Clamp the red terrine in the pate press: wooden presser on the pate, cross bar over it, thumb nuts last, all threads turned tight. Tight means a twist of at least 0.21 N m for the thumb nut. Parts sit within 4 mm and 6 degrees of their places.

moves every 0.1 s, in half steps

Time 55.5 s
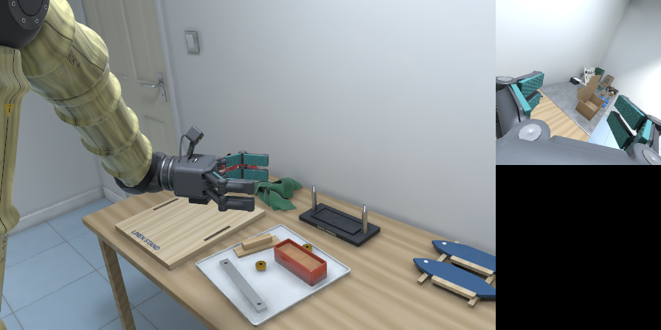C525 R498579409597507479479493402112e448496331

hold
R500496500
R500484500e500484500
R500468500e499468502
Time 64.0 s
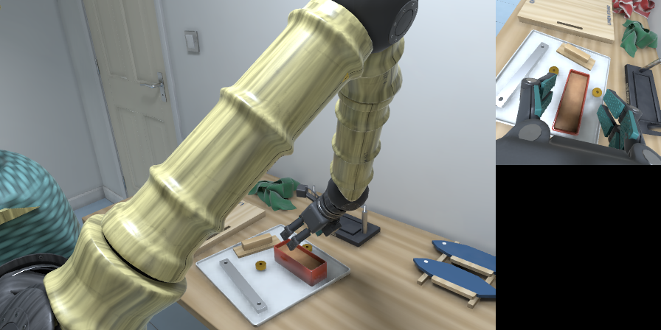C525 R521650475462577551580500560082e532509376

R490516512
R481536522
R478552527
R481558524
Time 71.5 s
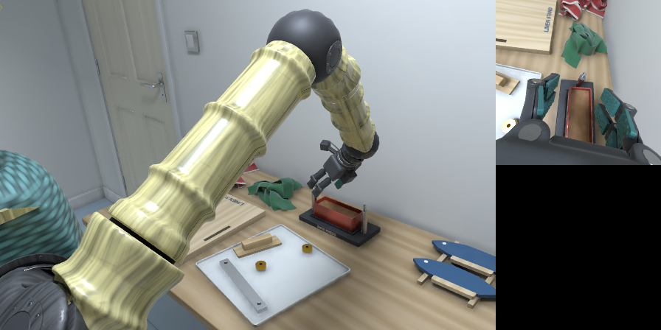C525 R543643531470577557588500547064e518525414

R454480480500538500500
R452488480500538500500
R450494479500538500500
R450496477500538500500
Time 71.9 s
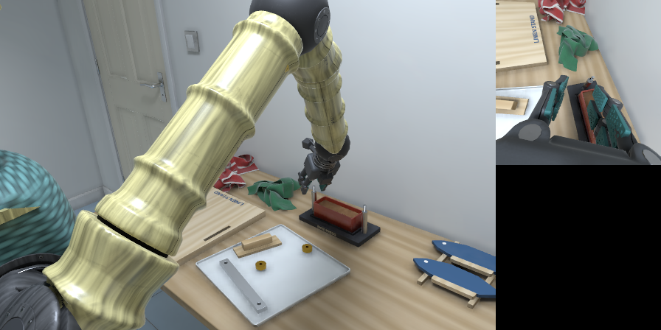C525 R533640526488576563598500520046e513513408

R448500477500538500500
R450500477500538500500
R450502477500538500500
R450500477500538500500
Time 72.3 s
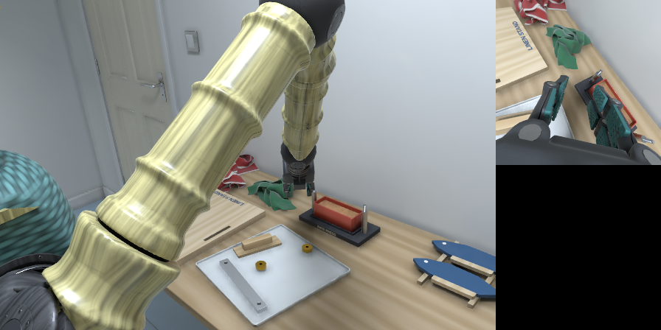C525 R522640521506576564600500491046e519511400

R450500477500538500500
R450498479500538500500e511510499
R448500479500540500500e489500516
R448502477500540500500e476496526
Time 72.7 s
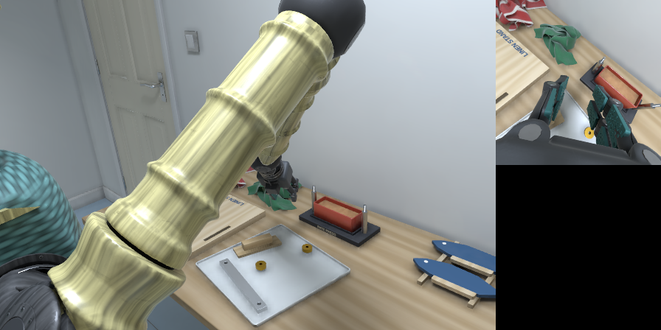C525 R513640517522576561594500466046e523514399

R450506477500538500500
R450510479500538500500
R450516479500538500500
R450518479500538500500
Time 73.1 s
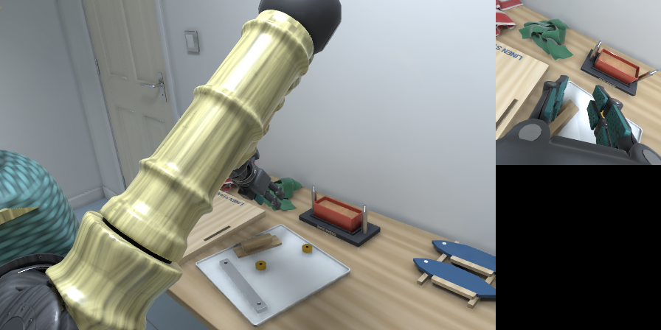C525 R502642512538576552580501440046e516514406

R454522479498538499500
R456528479498540499500
R459534482501540498500
R461536483501538498500e450522557
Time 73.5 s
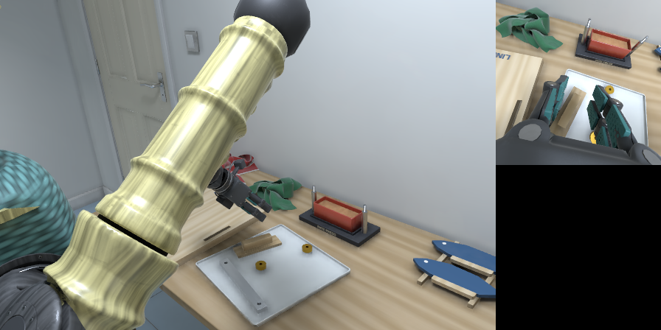C525 R491648507553576537557500418046e506516418

R467536484500534500500e457522550
R472530488500528500500e468522541
R484518491500518500500
hold
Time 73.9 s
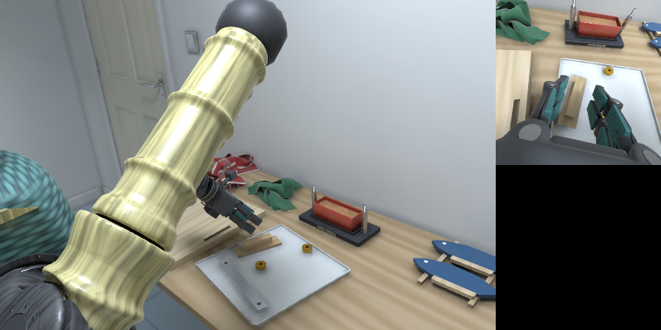C525 R485655504560576526539500408046e499521426

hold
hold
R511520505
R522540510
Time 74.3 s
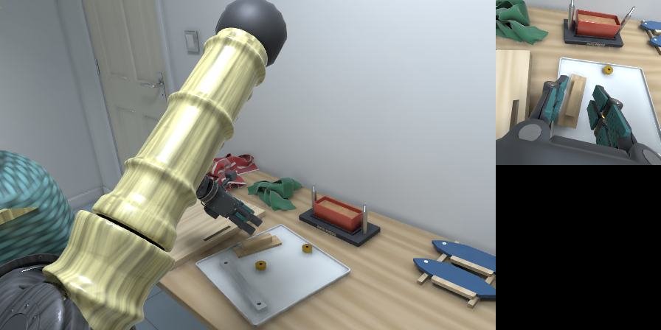C525 R486656504560576525538501408046e500522427

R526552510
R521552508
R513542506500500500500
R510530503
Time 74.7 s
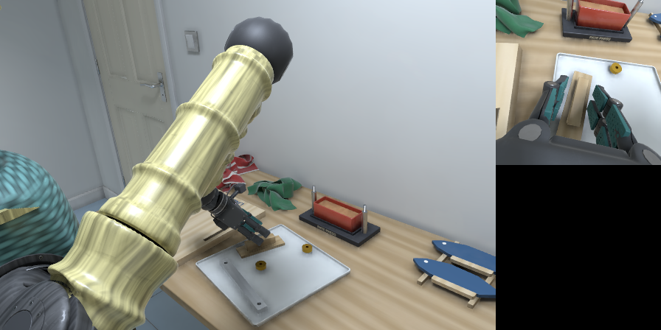C525 R491667506560576525538500408046e502530431

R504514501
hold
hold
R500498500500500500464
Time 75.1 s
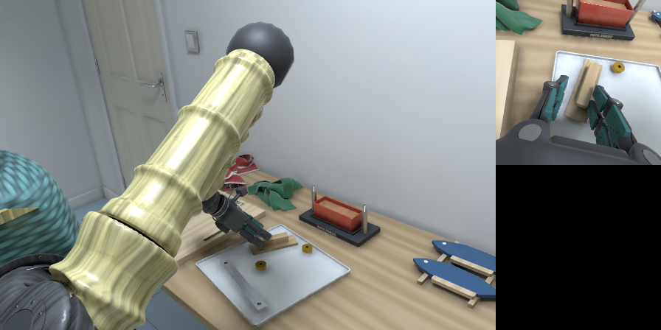C525 R491669506560576525538500408046e502531432

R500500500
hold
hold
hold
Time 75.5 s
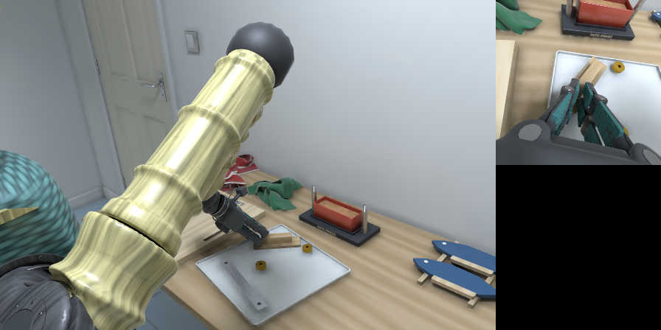C525 R491669506560576525538500408010e502531432

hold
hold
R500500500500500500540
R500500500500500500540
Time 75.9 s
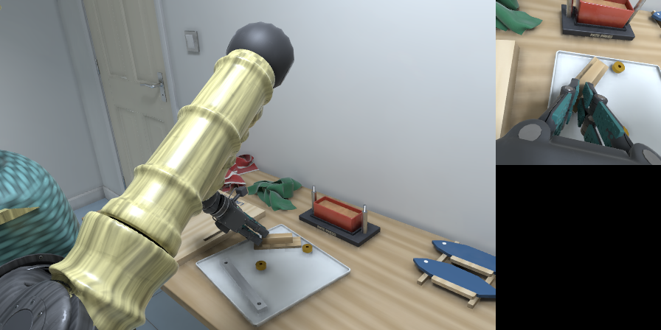C525 R491669506560576525538500408013e502531432

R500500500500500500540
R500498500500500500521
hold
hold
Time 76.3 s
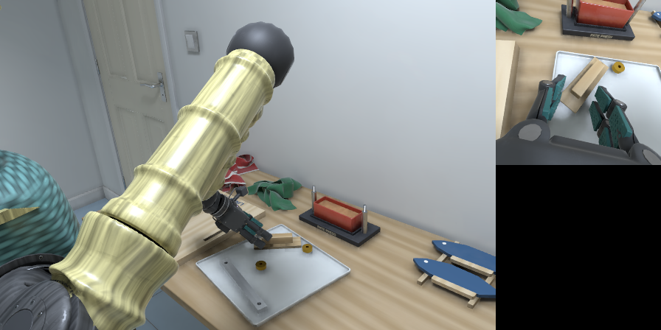C525 R492668506560576525538500408054e502531432

R500500500500502500500
R509498505500512500500
R518494509500522500500
R526494512500528500500
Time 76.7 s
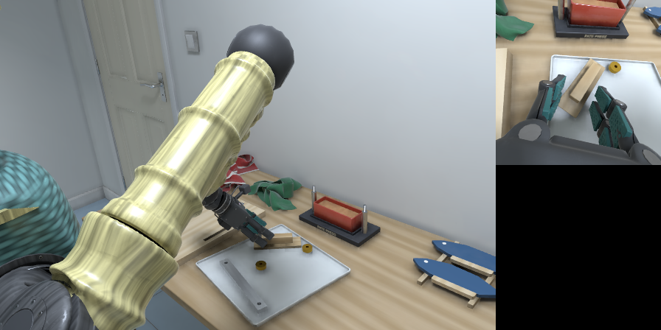C525 R494668507562576518528500404054e502532432

R529496508500532500500
R530500504500534500500
R531502501500532500500
R530502498498526499500
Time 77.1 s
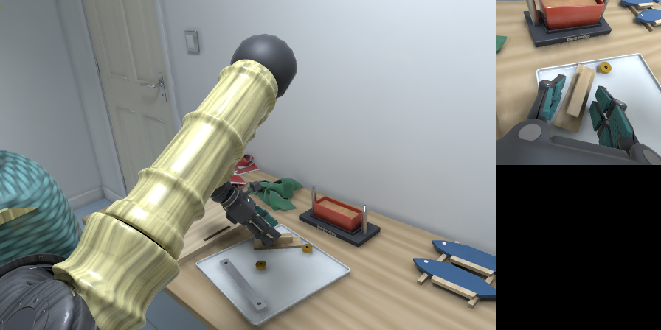C525 R501668508564577503504500400054e503537434

R530502498500520500494
R527504499501512498500
R525504499
R515502498
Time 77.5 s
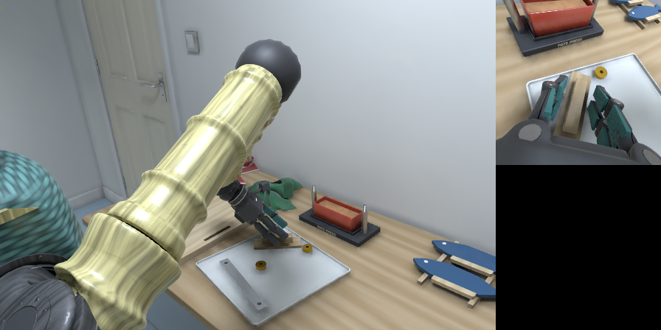C525 R506669508565576498497500400048e505539434

hold
R500498500
R499498502500500500462
hold
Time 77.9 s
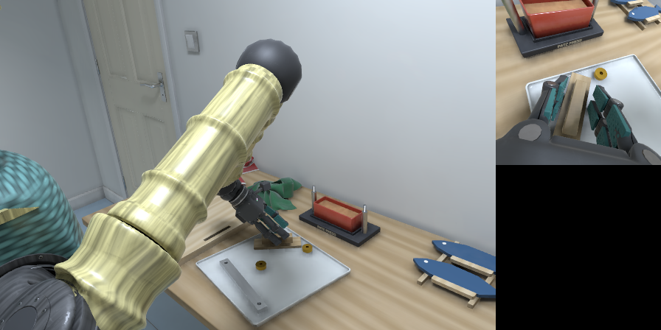C525 R507669508565576498497500400040e505539434

hold
hold
hold
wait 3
R500474500
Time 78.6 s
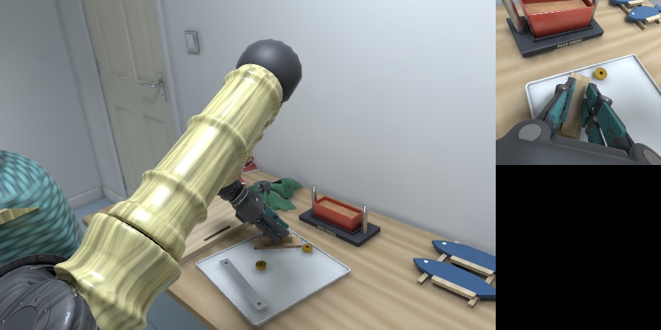C525 R507668508565576498497500400021e505539434

R500450500501496502500
R500446500507484506500
R499458502510474509500
R499466502512468510500
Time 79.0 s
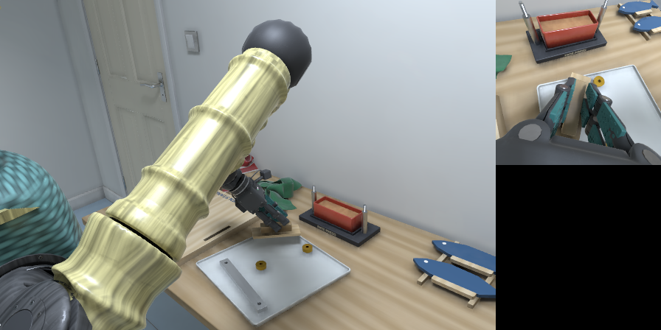C525 R507658508561579510510505401021e509530426

R497466503512466508500e528458448
R498464501510464507500e528460446
R499462502511464505500
R501464502509464505500
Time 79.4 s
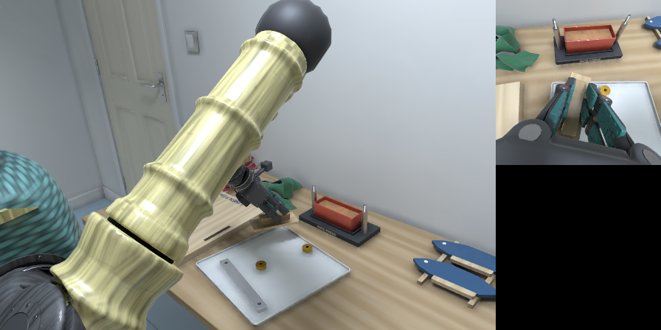C525 R506650509552579532536514408021e515522415

R501468502508462502500
R503466503508462500500
R507466504508462500500
R512468503508462500500
